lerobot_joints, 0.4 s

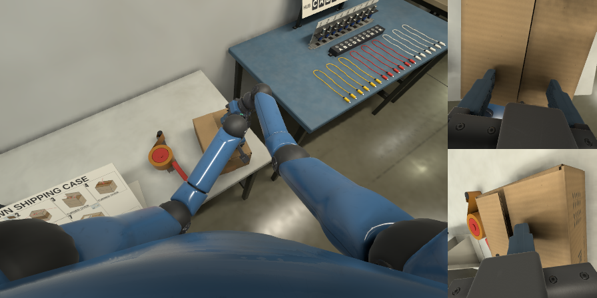R joints -8 38 47 39 -80 -13, 646 1 910, 3 63 -78, 28 -75 -60, 0. L joints -34 17 91 -10 -101 51, 498 -17 915, 19 7 -98, 34 -94 -1, 79. Torso joints 746. Base. Head 0 61. Camera 93 1 1654, 48 0 -88, 0 -100 0
{"right_j1.pos": -7.7, "right_j2.pos": 38.3, "right_j3.pos": 46.6, "right_j4.pos": 38.9, "right_j5.pos": -79.6, "right_j6.pos": -13.3, "right_grip.pos": 0, "left_j1.pos": -33.5, "left_j2.pos": 16.5, "left_j3.pos": 91.0, "left_j4.pos": -9.7, "left_j5.pos": -100.7, "left_j6.pos": 50.9, "left_grip.pos": 84, "t1.pos": 746.0, "forward.pos": 0.0, "left.pos": 0.0, "turn_left.pos": 0.0, "pan.pos": 0.0, "tilt.pos": 61.4}

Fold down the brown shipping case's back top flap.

{"right_j1.pos": -7.5, "right_j2.pos": 38.6, "right_j3.pos": 45.3, "right_j4.pos": 38.3, "right_j5.pos": -78.7, "right_j6.pos": -14.0, "right_grip.pos": 0, "left_j1.pos": -33.7, "left_j2.pos": 15.7, "left_j3.pos": 89.7, "left_j4.pos": -9.0, "left_j5.pos": -98.8, "left_j6.pos": 51.9, "left_grip.pos": 85, "t1.pos": 745.4, "forward.pos": -0.1, "left.pos": 0.0, "turn_left.pos": 0.0, "pan.pos": 0.1, "tilt.pos": 61.3}
